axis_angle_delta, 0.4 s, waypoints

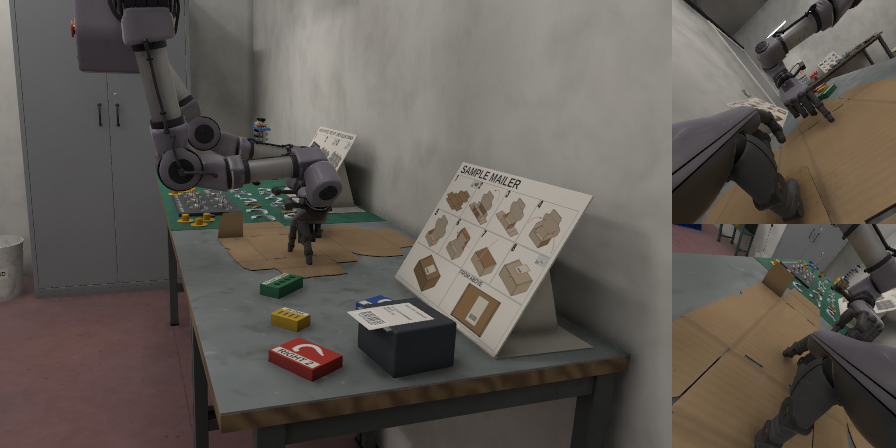R 400 -126 13, 0 -1 -100, -1 100 -1, 72, tips 16 -11 123, 26 108 123, 5 44 74, -11 40 66, -27 38 60. L 490 42 40, 0 -54 -84, 0 84 -54, 33, tips 16 -14 112, 24 -79 112, 5 -43 75, -11 -40 66, -27 -38 59. Base. Camera -48 -1474 420, 36 91 -23, 93 -36 3

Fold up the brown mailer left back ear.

right position: -0.4 0.2 -0.9; rotation: 0.76 0.65 -0.03 0.4; gripper: 6.8; thumb: 0.0 0.3 0.1; index: 0.1 0.3 -0.2; middle: 0.0 0.0 0.0; ring: 0.0 0.0 0.0; little: 0.0 0.0 0.0
left position: -0.2 -0.4 -1.4; rotation: -1.00 -0.02 0.09 0.8; gripper: 3.5; thumb: 0.0 0.2 0.0; index: 0.0 0.0 0.0; middle: 0.0 0.0 0.1; ring: 0.0 0.0 0.0; little: 0.0 0.0 0.0
base: 0.0 0.0 0.0
